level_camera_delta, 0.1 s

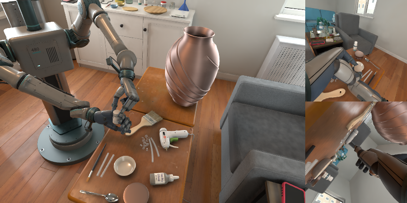R -93 557 437, 48 -1 -88, 88 0 48, 0, tips 57 99 78, 22 62 101, 5 63 107, -12 60 103, -30 57 91. L -107 484 490, -48 70 -53, -74 0 67, 3, tips 15 -31 122, 15 -64 123, 7 -33 71, -8 -29 64, -17 -31 57. Camera 661, 4 65 76, 100 -5 0

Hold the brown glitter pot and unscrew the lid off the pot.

Rt500500500i500494495m500493494r501494495l501496498 L500500500500500500497t503477490i504523493m500500499r500500499l501500501
